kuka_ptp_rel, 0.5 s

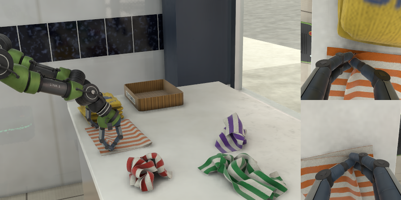R joints -14 16 51 -25 -29 -143, 586 -122 22, 2 0 -100, -100 8 -2, 0, tips 0 1 143, 12 4 143, -12 9 147. L joints -13 13 54 -30 -32 -143, 573 153 21, 2 9 -100, 100 9 3, 0, tips 0 7 145, 12 -3 146, -12 -5 147. Torso joints 841. Base. Camera 340 -1486 644, 28 91 -30, 95 -30 -5

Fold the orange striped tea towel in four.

R: PTP_REL {A1 -0.14, A2 -1.27, A3 1.85, A4 0.27, A5 -0.57, A6 -0.25}
R: GRIP(38.8)
R: SET_thumb({thumb_x 0.0, thumb_y -50.7, thumb_z 13.6})
R: SET_index({index_x 0.0, index_y 33.6, index_z 7.7})
R: SET_middle({middle_x 0.0, middle_y 42.8, middle_z 9.5})
L: PTP_REL {A1 -0.15, A2 -1.22, A3 1.62, A4 0.18, A5 -0.41, A6 -0.15}
L: GRIP(39.8)
L: SET_thumb({thumb_x 0.0, thumb_y 48.3, thumb_z 14.5})
L: SET_index({index_x 0.0, index_y -46.0, index_z 10.2})
L: SET_middle({middle_x 0.0, middle_y -41.0, middle_z 10.2})
